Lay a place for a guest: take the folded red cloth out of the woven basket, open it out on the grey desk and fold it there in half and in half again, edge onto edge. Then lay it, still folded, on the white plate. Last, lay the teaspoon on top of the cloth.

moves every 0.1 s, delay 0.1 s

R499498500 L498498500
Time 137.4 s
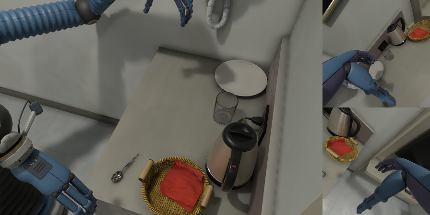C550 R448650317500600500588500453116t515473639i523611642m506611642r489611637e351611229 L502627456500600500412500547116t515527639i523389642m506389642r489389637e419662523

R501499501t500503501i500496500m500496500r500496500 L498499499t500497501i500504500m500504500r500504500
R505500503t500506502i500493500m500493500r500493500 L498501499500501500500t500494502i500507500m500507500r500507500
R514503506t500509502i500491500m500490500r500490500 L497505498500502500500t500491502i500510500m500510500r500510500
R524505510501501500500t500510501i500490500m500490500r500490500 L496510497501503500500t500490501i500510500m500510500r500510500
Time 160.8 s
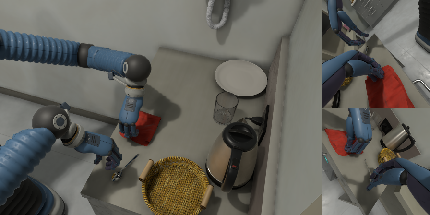C550 R455692361495600500600505503020t515524644i523559642m506559642r489560637e373632251 L472704399502600505523494597000t515461643i523454643m506455643r490458638e413705502

L500477506
L500483504
Lt501492499i499505498m500502498r500496500
L499496500
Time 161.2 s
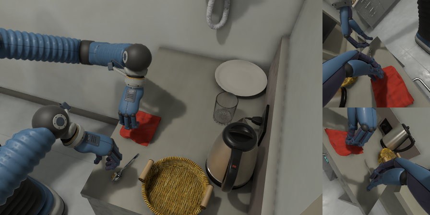C550 R455692361495600500600505503020t515524644i523559642m506559642r489560637e373632251 L473695401502600505523494597000t515461643i523454643m506455643r490458638e416701502

hold
Lt500497500i499503499m500502500
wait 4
Lt500496499m499501499
hold
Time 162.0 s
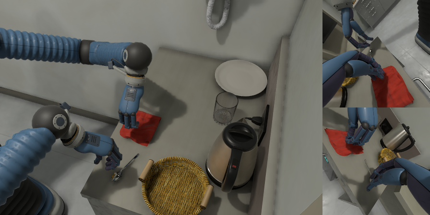C550 R455692361495600500600505503020t515524644i523559642m506559642r489560637e373632251 L473695402502600505523494597000t515463643i523454643m506454643r490454638e416701502

Li500502499
Lt500498500
hold
hold
Lt500497499
hold
hold
Lt500499500
hold
hold
Lt500497500i499503499
Lt500496500
hold
hold
Li499503498m500502499
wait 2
Lt501495500
Lt501495499
Li499504499
L499499499t500497500i499502499m501501499r500499500
L499502498t500505501i500496500m501495500r500493500
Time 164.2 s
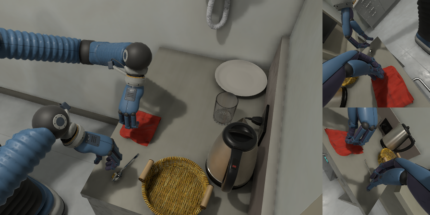C550 R455692361495600500600505503020t515524644i523559642m506559642r489560637e373632251 L473695402502600505523494597000t515462643i524453643m505454643r490454638e416701502

L499505497t500513501i500489500m500487501r500487500
L498507496t500514501i500488500m500487501r500487500
L498507496i499492499m500492499
L499506497
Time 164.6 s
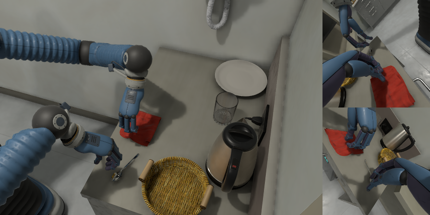C550 R455692361495600500600505503020t515524644i523559642m506559642r489560637e373632251 L473697400502600505523494597015t515473644i524443643m506442643r490442638e415702502

L499507497
L499510497
L499511498
L499509499
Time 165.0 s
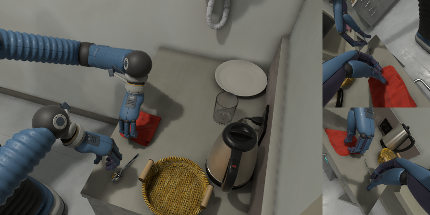C550 R455692361495600500600505503020t515524644i523559642m506559642r489560637e373632251 L473702399502600505524494597021t515477644i523441642m506440642r490439638e414704501

L499506500
L499504500
L499502500
hold
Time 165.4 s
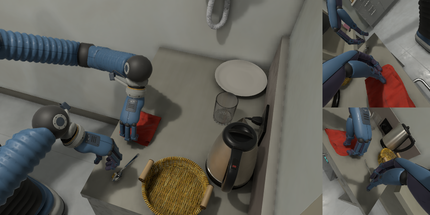C550 R455692361495600500600505503020t515524644i523559642m506559642r489560637e373632251 L473705399502600505523494597021t515477644i523441642m506440642r490439638e413705502

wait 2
L499499500
Lt500498500m500501500r500502500
Lt500495499i500504500m500505500r500505500
Lt500495500r500505500
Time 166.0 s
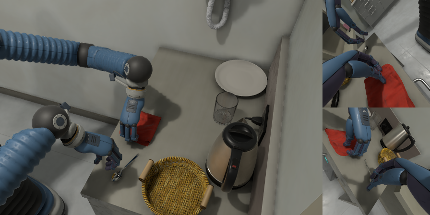C550 R455692361495600500600505503020t515524644i523559642m506559642r489560637e373632251 L473706399502600505523494597020t515476644i523441642m506441642r490440638e413705502

Lt500495499i500504500m500505500r500505500
Lt500495499i500504500m500505500r500505500
Lt500495499m500505500r500505500
Lt500495499i500504500m500505500r500506500
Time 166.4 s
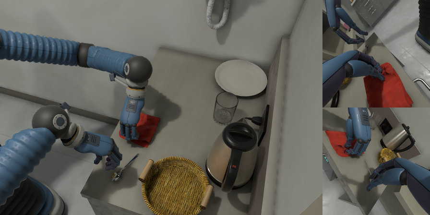C550 R455692361495600500600505503020t515524644i523559642m506559642r489560637e373632251 L473706399502600505523494597005t515467644i523446642m506448642r490447638e413705502

Lt500495499i500504500m500505500r500506500
Lt500495499i500504500m500505500r500506500
Lt500495499i500504500m500506499r500506500
Lt500499500i500505500m500503499
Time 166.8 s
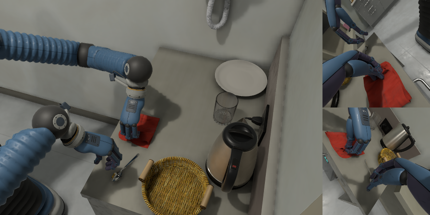C550 R455692361495600500600505503020t515524644i523559642m506559642r489560637e373632251 L473706399502600505523494597000t515464643i523450642m506452643r490455638e413705502

Li500506500m499501499
Lt500499500i499507499
Lt500497500i499502499m500502499
Lt500492500i498503498m500503499
Lt501487499i498505497m500504499
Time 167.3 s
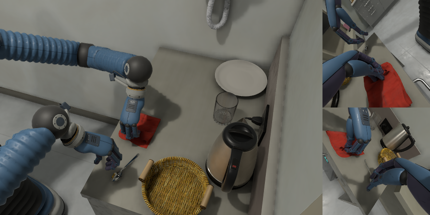C550 R455692361495600500600505503020t515524644i523559642m506559642r489560637e373632251 L473706399502600505523494597000t515466644i523453643m506453642r490458638e413705502

Li498506497m500504498
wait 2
L499496500
L499491501
L500484504
L501475506
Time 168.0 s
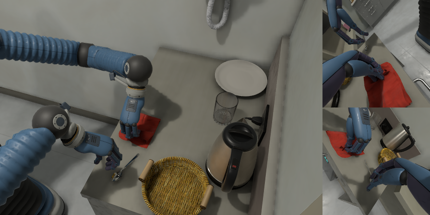C550 R455692361495600500600505503020t515524644i523559642m506559642r489560637e373632251 L473705399502600505523494597000t514465644i523453643m506453642r490458638e413705502

L501474506
L500479504
L500488502
L499494501
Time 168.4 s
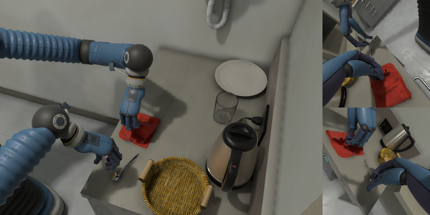C550 R455692361495600500600505503020t515524644i523559642m506559642r489560637e373632251 L474696402502600505524494597000t514465644i523453643m506453642r490458638e416701503

hold
L499498500
hold
R499498500 L500496501
R500499502 L500492505
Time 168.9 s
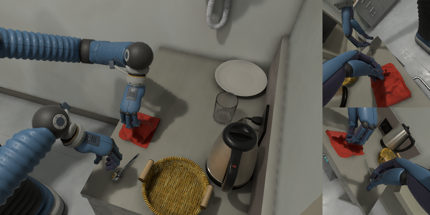C550 R455692361495600500600505503020t515524644i523559642m506559642r489560637e373632251 L474695402502600505523494597000t514465644i523453643m506453642r490458638e416700503

R501499506 L503486511
R502499509 L506480518
R503499513 L509478526
R504499517 L509480531
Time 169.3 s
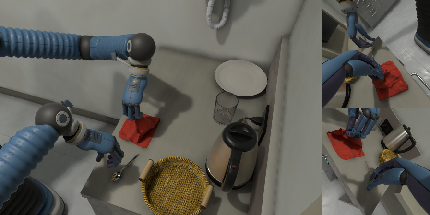C550 R456692364495600500600505502020t515524644i523559642m506559642r489560637e375632253 L476689408502600505523494597000t514465644i523453643m506453642r490458638e416697505

R506500521 L510487534
R508500524 L511493536
R508500526 L512500536
R508500527 L512507535
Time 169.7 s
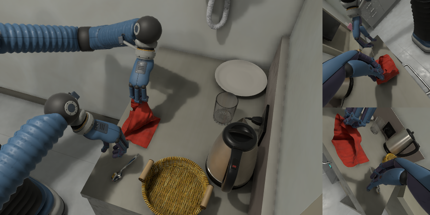C550 R459693374495600500600505502020t515524644i523559642m506559642r489560637e380633261 L481685423502600505524495597000t514465644i523453643m506453642r490458638e414692513

R508500526 L511512533
R508500526 L509516531
R507499525 L508519527
R506500522 L507521524
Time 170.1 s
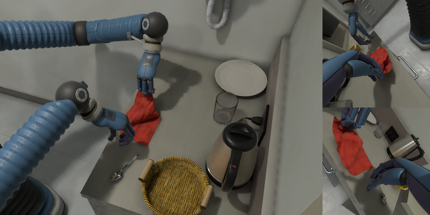C550 R463694385495600500600505503020t515524644i523559642m506559642r489560637e385633271 L486692437502600505523495597000t514465644i523453643m506453642r490458638e408690521

R506499518 L506520520
R504499515 L504518515
R503498510 L503515512
R501499507 L502511509
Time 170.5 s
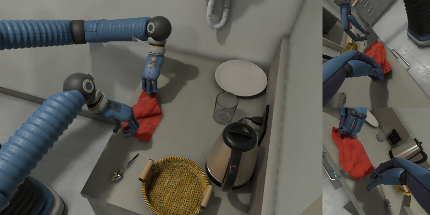C550 R466694393495600500600505503020t515524644i523559642m506559642r489560637e389633279 L489701446502600505523495597000t514465644i523453643m506453642r490458638e403691525

R500498503 L501507505
R499498501 L500502502500500500500
L499499500
hold
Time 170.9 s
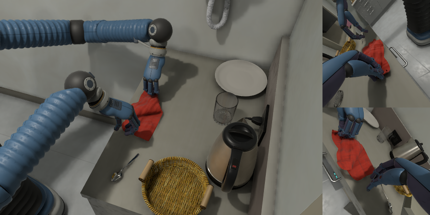C550 R466694394495600500600505503020t515524644i523559642m506559642r489560637e390633281 L490704448502600505523495597000t514465644i523453643m506453642r490458638e401691526

hold
Lt501490499i499505497m500502498r500498500
Lt501500500i500497498m500495499r500490500
Lt500511501i500489499m500488500r500484500
Lt500515501i500487500m500487500r500482500
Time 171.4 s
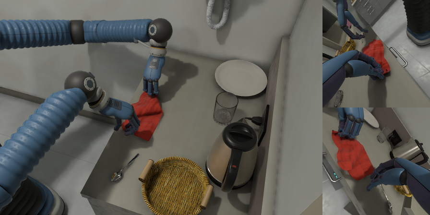C550 R466694394495600500600505503020t515524644i523559642m506559642r489560637e390633281 L490704448501600505523495597000t515465644i523450641m506450641r490451638e401691526

Lr500490500
Lr500495500
hold
hold
hold
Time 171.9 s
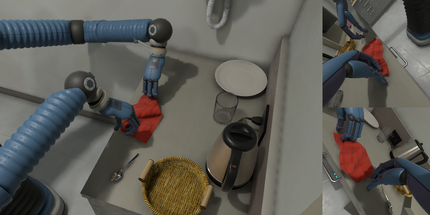C550 R466694394495600500600505503020t515524644i523559642m506559642r489560637e390633281 L490704448501600505523495597025t515479645i523438642m506438642r490437638e401691526

hold
R498498497 L499499501
R496498492 L501501504
R493498485 L505501509
R491497477 L508500513
R489497472 L508494514500498500500
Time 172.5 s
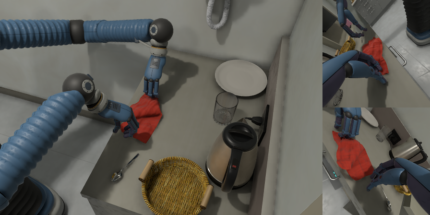C550 R465694391495600500600505502020t515524644i523559642m506559642r489560637e388633278 L491705450501600505523495597025t515479645i523438642m506438642r490437638e401691526

R488497469 L506486511500493500500
R488497469 L501479505500489500500r500503500
R488497469 L496477497500486499500t500496500i500502499m500501500r500506500
R488497470 L493480491500483499500t500499500i500501500r500501500
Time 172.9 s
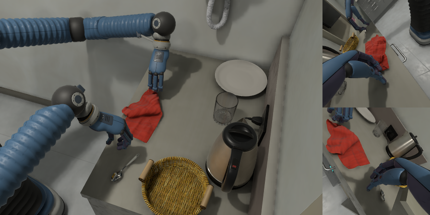C550 R461694378496600500600504503020t515524644i523559642m506559642r489560637e383632266 L494701454501600505515495599025t514479645i523438642m506438642r490438638e400689528

R488497470 L491487489500482500500t500499500r500499500
R490497474 L491494489500482500500t501495500i499503499m500502499r500499500
R493497481 L490497487500482500500t501500500i499500500m499500500
R496498490 L490498486500482500500t500496500i500502500m500501500
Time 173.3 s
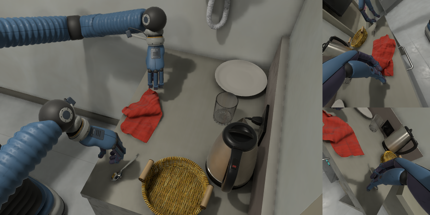C550 R456693366495600500600505503020t515524644i523559642m506559642r489560637e376632255 L491696450500600505489495599021t515476645i523440642m506439642r490440638e397689530

R497498496 L490498485500483499500t500502500i501500501m500501501
L489498485499483499500
L489497485499482499500
L489498486500482500500
